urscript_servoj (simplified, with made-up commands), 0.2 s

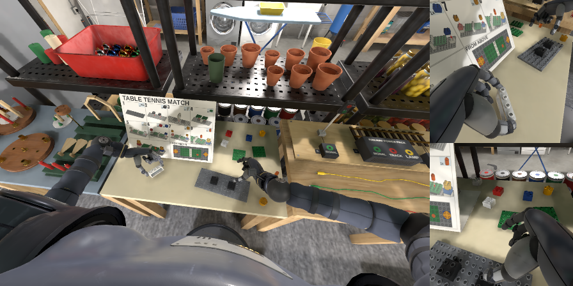R joints 42 43 -92 114 -5 -44 121, 419 -20 826, 2 61 -79, 100 -4 -1, 54, tips 15 -1 124, 15 93 126, 6 43 73, -10 40 63, -22 39 58. L joints -7 43 5 79 100 -84 -42, 352 350 810, -41 -55 -73, -80 60 0, 37, tips 14 -11 124, 17 -83 126, 6 -43 69, -10 -40 61, -21 -39 56. Torso joints 756. Camera 120 16 1456, 55 12 -83, 22 -98 0
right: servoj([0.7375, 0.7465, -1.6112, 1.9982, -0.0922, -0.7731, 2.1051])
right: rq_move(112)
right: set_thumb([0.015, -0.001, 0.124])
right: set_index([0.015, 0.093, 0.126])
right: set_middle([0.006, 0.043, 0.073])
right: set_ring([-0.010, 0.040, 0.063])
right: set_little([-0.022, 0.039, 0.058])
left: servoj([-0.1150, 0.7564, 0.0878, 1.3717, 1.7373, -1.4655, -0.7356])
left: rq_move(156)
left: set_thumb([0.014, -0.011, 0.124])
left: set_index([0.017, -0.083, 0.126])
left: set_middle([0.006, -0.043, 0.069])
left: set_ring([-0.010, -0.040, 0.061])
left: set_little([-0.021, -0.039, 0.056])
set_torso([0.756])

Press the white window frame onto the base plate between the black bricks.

right: servoj([0.8514, 0.7387, -1.6338, 1.8473, 0.0293, -0.5934, 2.0572])
right: set_thumb([0.015, 0.000, 0.124])
right: set_index([0.015, 0.094, 0.126])
right: set_middle([0.006, 0.044, 0.074])
right: set_ring([-0.010, 0.040, 0.064])
right: set_little([-0.022, 0.039, 0.059])
left: servoj([-0.1978, 0.7326, 0.1158, 1.5584, 1.7092, -1.3678, -0.5815])
left: rq_move(195)
left: set_thumb([0.018, -0.047, 0.116])
left: set_index([0.019, -0.048, 0.117])
left: set_middle([0.006, -0.043, 0.067])
left: set_ring([-0.010, -0.040, 0.059])
left: set_little([-0.021, -0.039, 0.054])
